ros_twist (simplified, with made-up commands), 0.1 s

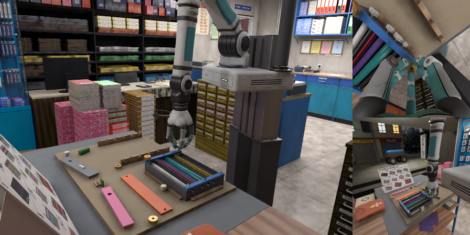R 361 147 88, 0 0 -100, -97 -23 0, 21, tips 0 -17 147, 17 -6 147, 11 16 147, -11 15 146, -16 -5 146. Base. Camera 689 1080 485, -30 -91 -27, -95 31 2

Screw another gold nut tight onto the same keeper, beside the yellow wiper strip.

twist: {linear: {x: 0.004, y: -0.007, z: -0.027}, angular: {x: 0.00, y: 0.00, z: 0.00}}
gripper: {position: 0.005}
thumb: {thumb_x: 0.000, thumb_y: 0.000, thumb_z: 0.000}
index: {index_x: 0.000, index_y: 0.000, index_z: 0.000}
middle: {middle_x: 0.000, middle_y: 0.000, middle_z: 0.000}
ring: {ring_x: 0.000, ring_y: 0.000, ring_z: 0.000}
little: {little_x: 0.000, little_y: 0.000, little_z: 0.000}
cmd_vel: {linear: {x: 0.000, y: 0.000}, angular: {z: 0.00}}
